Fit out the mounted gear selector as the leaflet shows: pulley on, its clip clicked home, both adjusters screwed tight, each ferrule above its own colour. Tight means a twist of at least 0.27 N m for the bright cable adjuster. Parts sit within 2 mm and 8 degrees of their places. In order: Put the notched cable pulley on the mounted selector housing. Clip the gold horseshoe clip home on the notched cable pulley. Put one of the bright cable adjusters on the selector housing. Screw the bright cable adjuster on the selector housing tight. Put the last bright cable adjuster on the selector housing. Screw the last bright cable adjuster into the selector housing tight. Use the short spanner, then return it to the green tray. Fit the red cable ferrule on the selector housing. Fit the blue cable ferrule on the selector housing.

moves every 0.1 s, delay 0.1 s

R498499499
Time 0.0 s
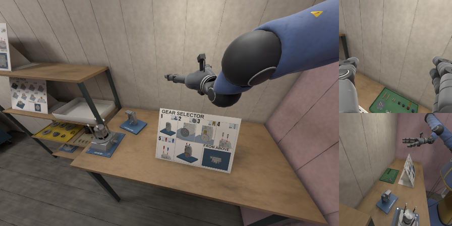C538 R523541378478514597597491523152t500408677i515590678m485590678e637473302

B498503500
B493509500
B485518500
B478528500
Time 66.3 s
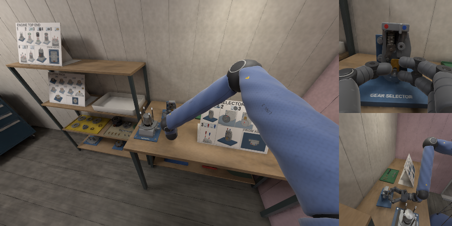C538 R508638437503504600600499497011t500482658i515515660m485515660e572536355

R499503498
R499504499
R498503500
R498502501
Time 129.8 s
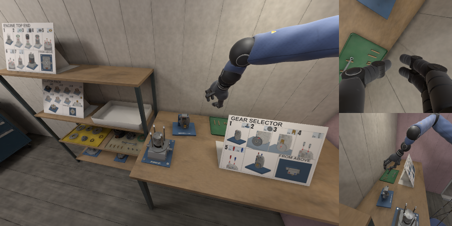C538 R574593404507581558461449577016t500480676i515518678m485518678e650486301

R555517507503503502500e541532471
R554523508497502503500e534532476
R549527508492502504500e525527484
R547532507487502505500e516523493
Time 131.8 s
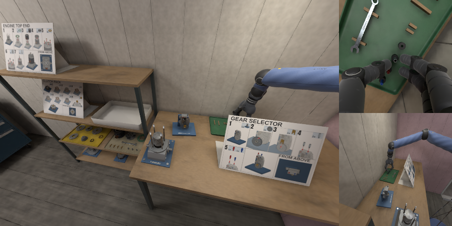C538 R634644411493600505475493597016t500480676i515518678m485518678e662521305

R499503499
R498500499
hold
Rt500503500i500496500m500497500
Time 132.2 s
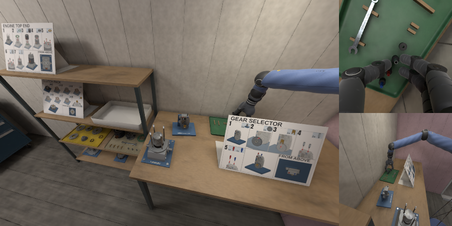C538 R634646411493600505475493597016t500480676i515518678m485518678e663522306

Rt500504500i500495500m500496500
Ri500495500
Rt500504501i500495500m500496501
Rt500504501i500495500m500496501
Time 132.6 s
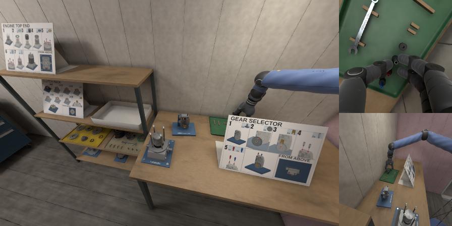C538 R634646411493600505475493597008t500484676i515514678m485515678e663522306

Rt500504500i500495500m500495500
Rt500506500i500495500m500494500
Rt500502499i500498499m500498499
Rt500505498i500496498m500497499
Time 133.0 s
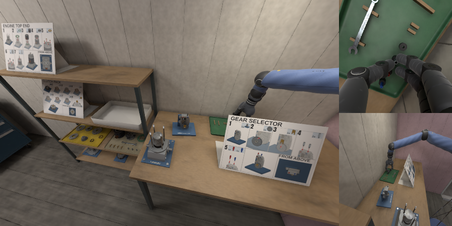C538 R634646411493600505475493597000t500488677i515510679m485510678e663522306

Rt500507496i500493496m500496497
Rt500509496m500495498
Ri500491496
hold
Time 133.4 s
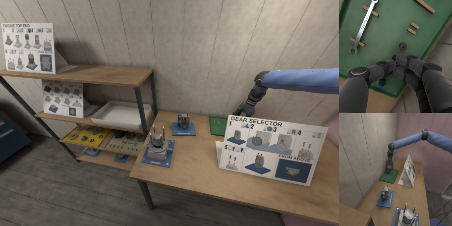C538 R634646411493600505475493597000t500490676i515511678m485506676e663522306

hold
R499496500
R499493500
R499489499
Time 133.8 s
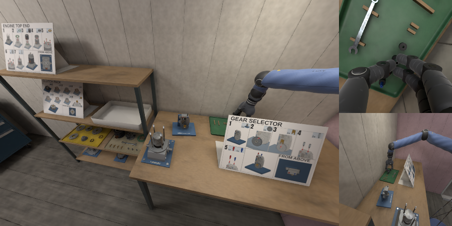C538 R634645411493600505475493596000t500490676i515511678m485505676e663522306

R499487499
R499484499
R499483499
R498488499
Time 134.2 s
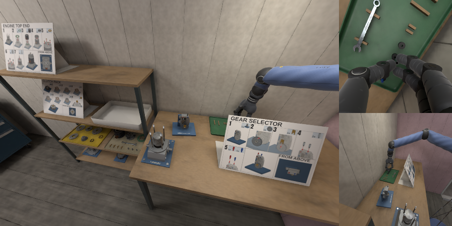C538 R634640411493600505475493596000t500490676i515511678m485505676e663520305

hold
hold
R499498500
Re497499503
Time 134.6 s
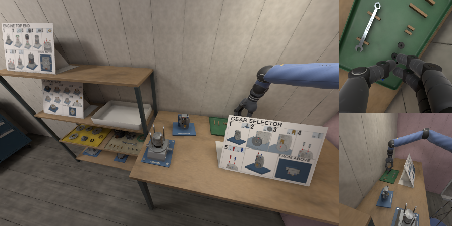C538 R634638411493600505475493596000t500490676i515511678m485505676e663519304

hold
R495494500502495499500
R488488500506487498500
R479479501510479496500
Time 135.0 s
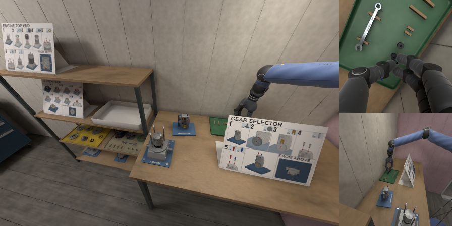C538 R633637411493600507470491595000t500490676i515511678m485505676e662517304

R472471501513470494500e504480485
R466466502515465491500e502476485
R463464503516462488500t500506498i500490496e501476485
R461463504517461486500e500476486
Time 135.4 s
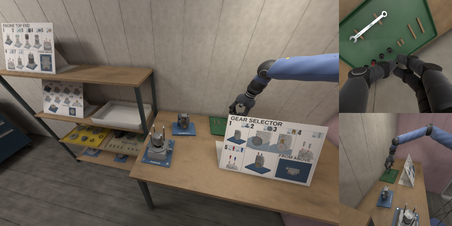C538 R621625413497597524430481569000t500490676i515511678m485505676e664508298

R463464503516462484500e499479488
R463464503515463482500e503491490
R463465503515464480500e501493493
R462467502513464478500e494485497
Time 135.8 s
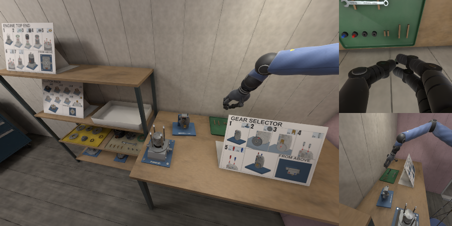C538 R606610415501589545402492517000t500490676i515510678m485505676e664499293

R461467501512464476500e487478501
R460469500509465475500e482474504
R461472499507466473500e478472506
R461475497505466472500e474472508
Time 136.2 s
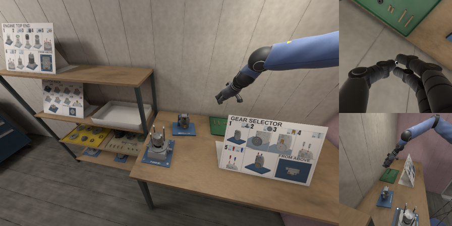C538 R590597416503580559410528467000t500490676i515510678m485505676e658489293

R462478496502467472500e480486511
R462479494500467471500e480489513
R462484493497467471500e472482514
R461486492495466471500e464473512
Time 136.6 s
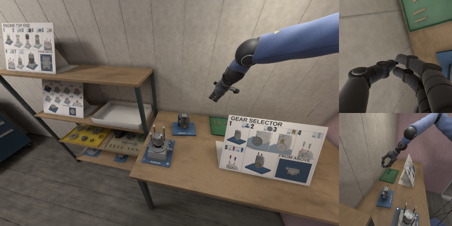C538 R575589415506577564454559433000t500490676i515510678m485505676e648480297

R461488490492466472500
R463490489490466473500
R464493488488466474500
R464497487485465476500e459478511
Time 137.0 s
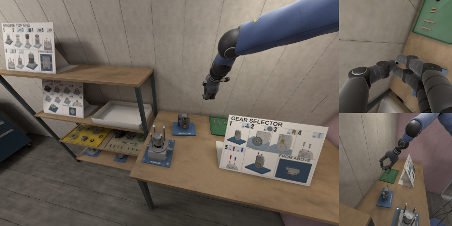C538 R560585410508582557517556419000t500490676i515510678m485505676e632468301

R464499486483464478500e458480511
R466500485483464481500e459485511
R466501484482463482500
R466501485482463485500
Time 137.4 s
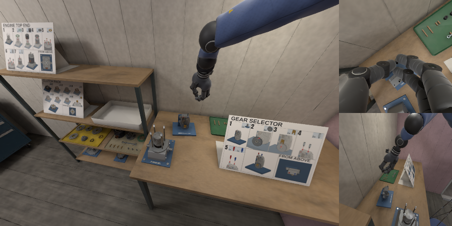C538 R546585404509591541571523433000t500490676i515510678m485505676e614459305

R465501485481462487500
R466504485481461489500e457494512
R466510485482461491500e455497514
R471523488485468494500
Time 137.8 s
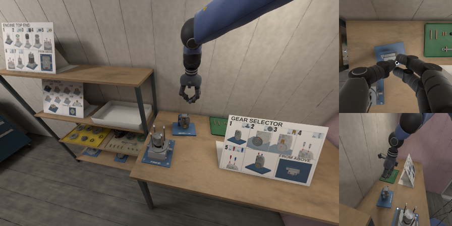C538 R532587397510597520598494481000t500490676i515510678m485505676e596454309

R482540492490480497500
R492547496495490499500
R498540498t500504498
R499524498t500505498i500489496
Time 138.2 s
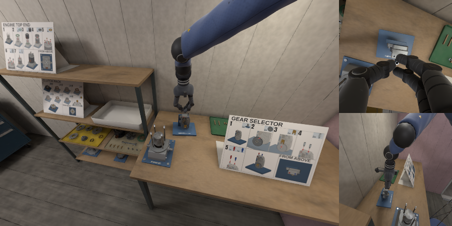C538 R526603394510599510599489508000t500490676i515510678m485505676e585460318

R499510498t500504498i500490496
R498500499i500491496m500501500
Rt500502499i500494498m500503501
hold
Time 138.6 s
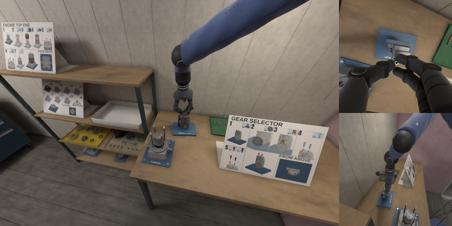C538 R525608394510599510599489508000t500489676i515510678m485505676e586463321

R499501500499500501500
R499504500496500503500
R500504500496500503500
hold
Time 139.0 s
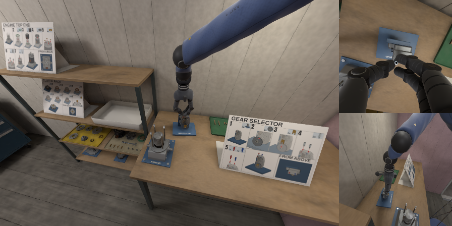C538 R525609394508599507599492508000t500488677i515510678m485507677e587465322

hold
R498498499500500500500
R498498499
R499500499
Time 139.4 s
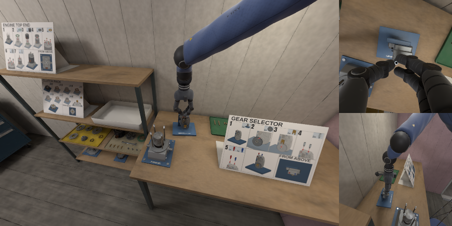C538 R525609394507600506599493509000t500488677i515510678m485507677e588466323

R499501499
R498502499500500499500
R498503499
R498503499
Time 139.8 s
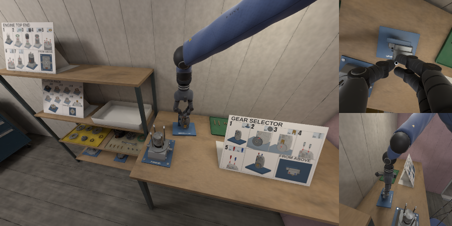C538 R525610394507600506599492509000t500488676i515510678m485507677e588466323

Rt500504499m500499500
Rt500505498i500493497m500498499
Rt500506498i500492497
Ri500491496m500498499
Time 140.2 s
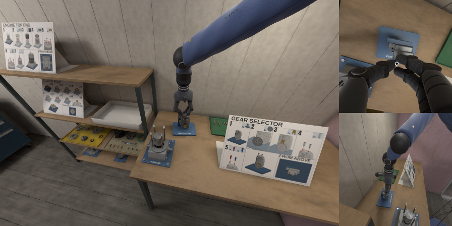C538 R525611394508600506599492508000t500489676i515509678m485506677e587466323

R499499499t500507497m500498499
R499495499
R499492499
R499490499t500504499i500493497m500501501e498495497
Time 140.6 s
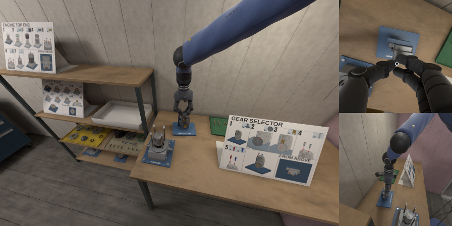C538 R525610394508600506599492509000t500489676i515509678m485505676e587466323

R499492499t500502500i500495498m500503501
R498495499
hold
hold
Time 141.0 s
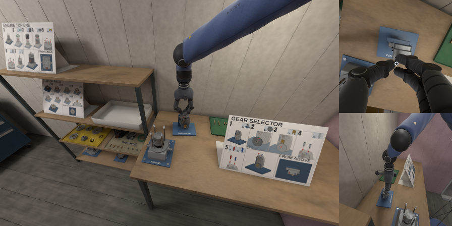C538 R525607394508600506599492509000t500488677i515509678m485507677e587464322

hold
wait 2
R499499498
hold
hold
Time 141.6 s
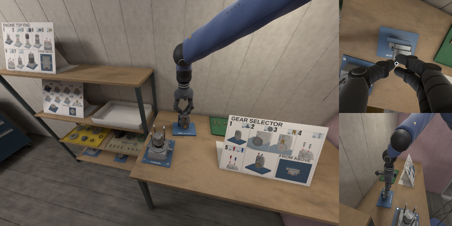C538 R525607394508600506599492508000t500488677i515509678m485508677e587464321

hold
R500501501497500502500
R501504502495500505500
R501505503495500505500
R500504501
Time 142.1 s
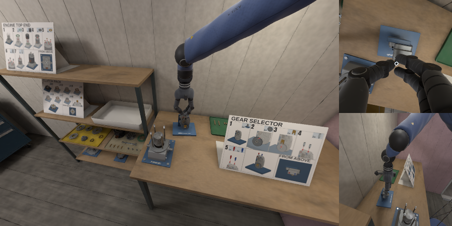C538 R526608394504600502600496509000t500488677i515509678m485508677e590466323

R498501500499500501500
hold
hold
hold
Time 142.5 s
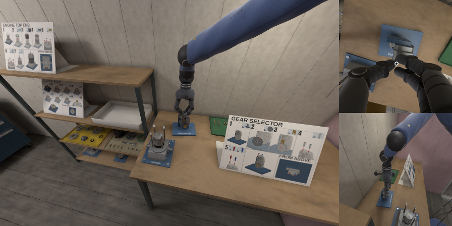C538 R526610394502600499600499509000t500488677i515509678m485508677e591468323

R499501499
R498502498
R498503498
R498502499
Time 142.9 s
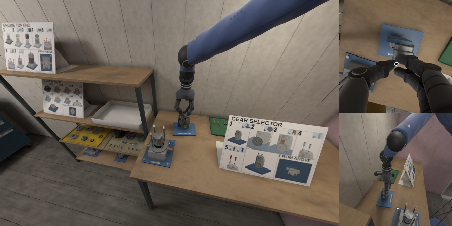C538 R526610394501600499600499509000t500488677i515509678m485508677e591468324

Rt500504498m500499500
Rt500505498i500494498m500498500
R499501499t500506497m500498499
Rt500506497i500493497m500497499
